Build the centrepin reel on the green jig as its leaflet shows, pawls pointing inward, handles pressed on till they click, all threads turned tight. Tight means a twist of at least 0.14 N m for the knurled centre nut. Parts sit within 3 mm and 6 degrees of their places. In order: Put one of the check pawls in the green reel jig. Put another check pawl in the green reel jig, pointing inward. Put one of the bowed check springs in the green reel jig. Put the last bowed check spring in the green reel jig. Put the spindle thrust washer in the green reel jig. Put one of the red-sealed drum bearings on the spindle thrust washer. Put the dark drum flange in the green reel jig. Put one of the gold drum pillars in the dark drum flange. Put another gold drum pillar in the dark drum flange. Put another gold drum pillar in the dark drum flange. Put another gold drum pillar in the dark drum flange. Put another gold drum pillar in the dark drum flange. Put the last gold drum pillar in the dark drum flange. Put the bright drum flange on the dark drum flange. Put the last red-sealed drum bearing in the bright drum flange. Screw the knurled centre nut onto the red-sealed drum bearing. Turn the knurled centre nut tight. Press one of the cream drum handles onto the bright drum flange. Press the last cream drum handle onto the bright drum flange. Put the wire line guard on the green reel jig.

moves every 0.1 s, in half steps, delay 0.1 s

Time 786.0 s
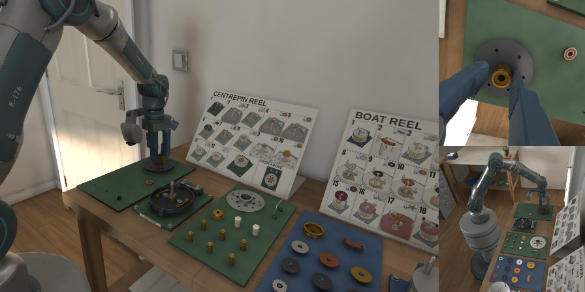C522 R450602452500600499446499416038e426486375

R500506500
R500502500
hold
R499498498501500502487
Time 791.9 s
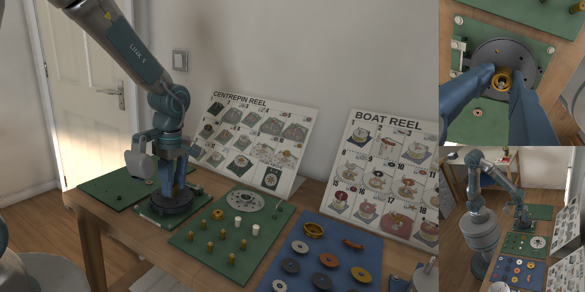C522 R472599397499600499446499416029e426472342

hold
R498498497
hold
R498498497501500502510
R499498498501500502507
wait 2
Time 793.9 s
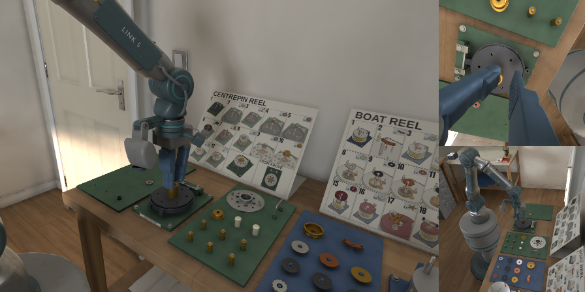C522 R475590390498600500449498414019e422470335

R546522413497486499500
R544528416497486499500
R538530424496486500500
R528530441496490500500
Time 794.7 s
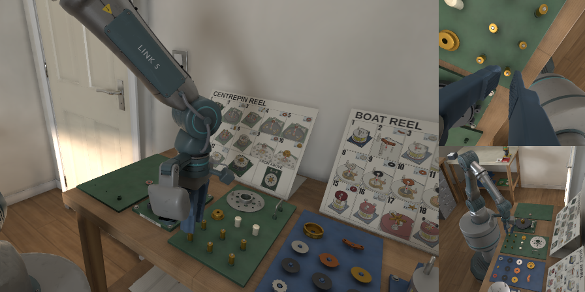C522 R489599364497600496464496407019e429471332

hold
hold
R500510500
R500522500
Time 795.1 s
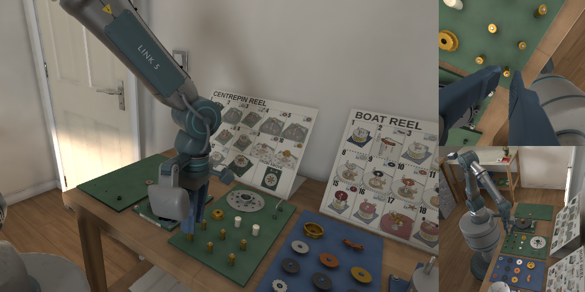C522 R489599364497600496464495407019e429471332

R499528498
R497526499
R498520501
R501510502
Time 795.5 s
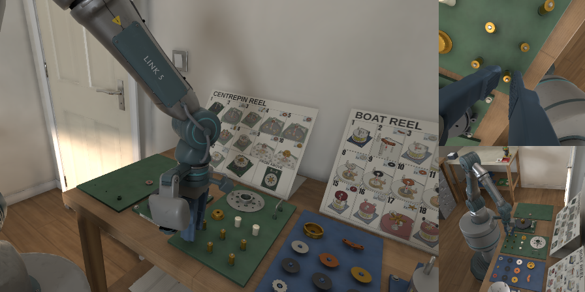C522 R489605364497600496464495407019e433472334

R500504500
hold
hold
R499496498500498500490
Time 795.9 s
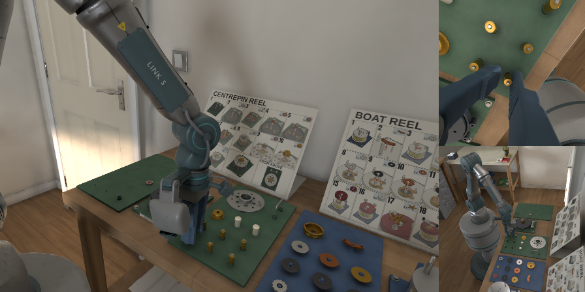C522 R490607364497600496464495407019e434472335

hold
hold
hold
hold
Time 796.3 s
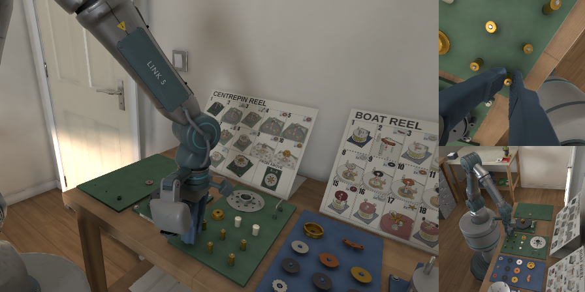C522 R490607364497600496465495407011e434472335

hold
R497492499500500500497
R498486501
R496478512
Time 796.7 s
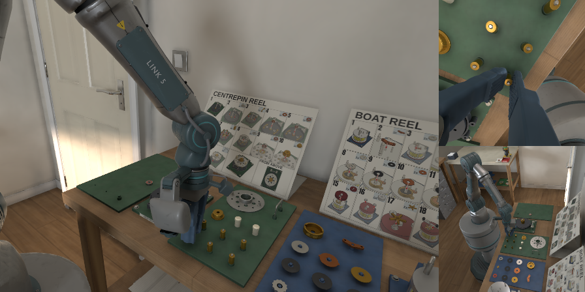C522 R489606364497600496465495407010e434472335

R494474528
R489472551
R486472571
R484476583
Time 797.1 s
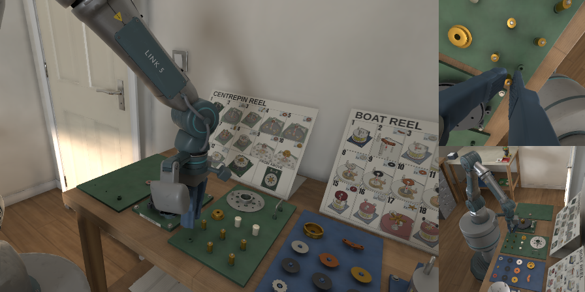C522 R488601373498600495465495407010e431472336

R483480585
R482486584
R483490575
R489498555
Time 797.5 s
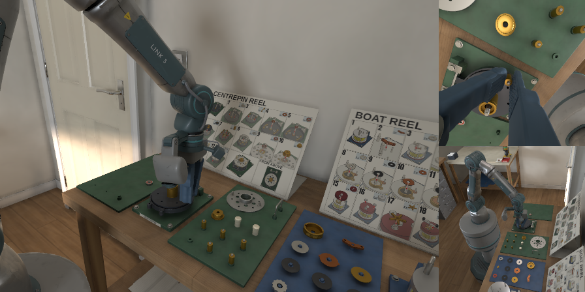C522 R485597391498600495465494407010e432473342

R492504535
R495502515
hold
R499498498
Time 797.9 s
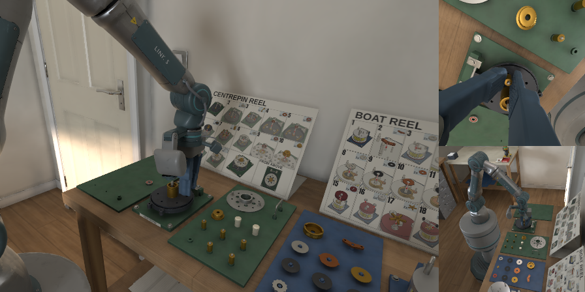C522 R483598398497600495465494407010e433474347

hold
hold
hold
R499500496
R499504496502502499500
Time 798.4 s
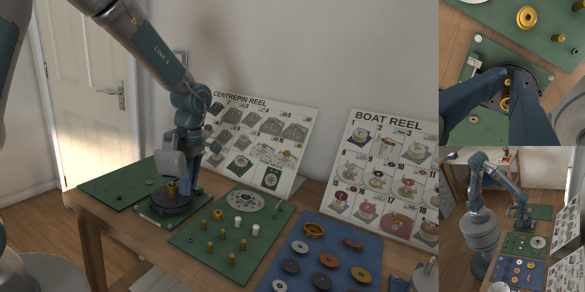C522 R483598398497600495465495407010e433474347

R499506498
R499506498
R499504498
R499502496
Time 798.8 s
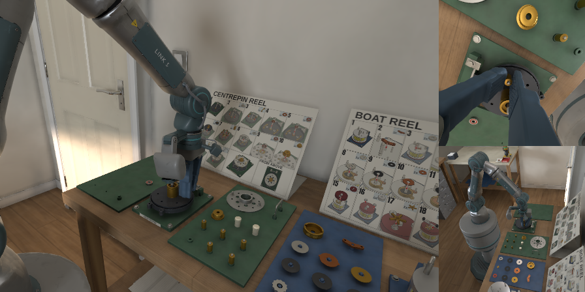C522 R483600398498600496464495407010e434475347

R499502496
hold
hold
R499496498
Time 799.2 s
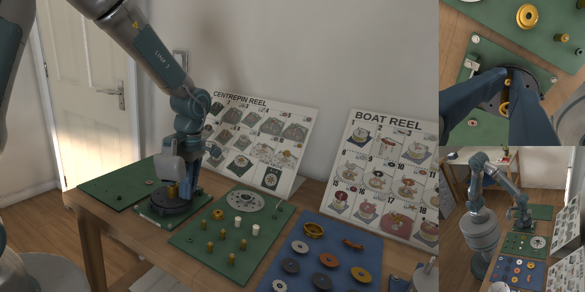C522 R483601398498600496464495407010e434475347

hold
R499498498500500500508
hold
hold
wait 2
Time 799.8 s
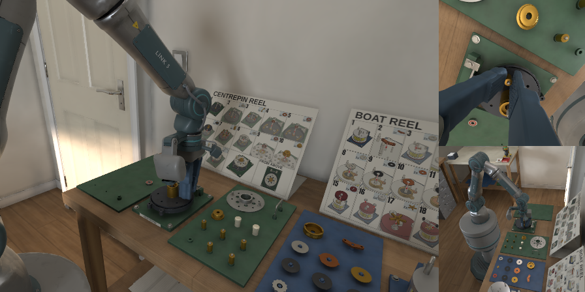C522 R483600398498600496464495407010e434475348

hold
hold
hold
R499496496
R497496493
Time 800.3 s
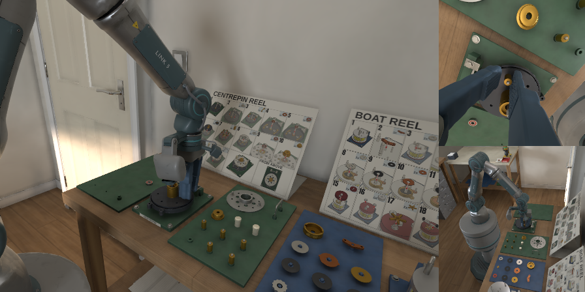C522 R483600398498600496464495407018e434475347

R496498491
R498498494
hold
hold
hold
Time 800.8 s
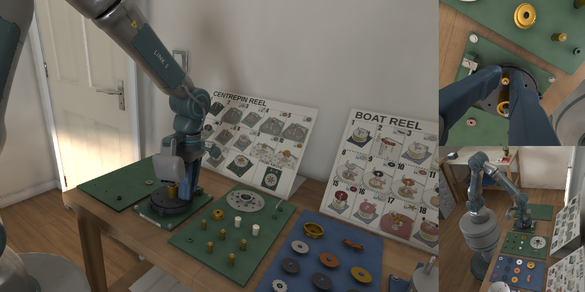C522 R483600397498600496464495407018e434475347

R499484498
R499470498
R499464496
R500468494500498500500
